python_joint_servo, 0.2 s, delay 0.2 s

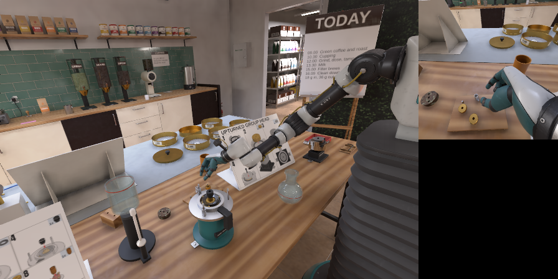R joints -7 43 81 -7 -55 131, 412 -632 889, 60 -12 -79, -20 -98 0, 13, tips 15 27 125, 15 66 125, 7 44 74, -10 40 66, -21 39 59. Torso joints 430. Base. Camera 861 6 1380, -57 -73 -37, -77 64 -7
arm.servo_j([-0.121, 0.755, 1.420, -0.130, -0.968, 2.288])
arm.gripper.move(0.013)
arm.move_thumb(0.015, 0.027, 0.125)
arm.move_index(0.015, 0.066, 0.125)
arm.move_middle(0.007, 0.044, 0.074)
arm.move_ring(-0.010, 0.040, 0.066)
arm.move_little(-0.021, 0.039, 0.059)
torso.move(0.430)
base.move(0.000, 0.000, 0.000)

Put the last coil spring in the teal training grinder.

arm.servo_j([-0.085, 0.725, 1.354, -0.156, -0.920, 2.273])
arm.move_middle(0.007, 0.044, 0.075)
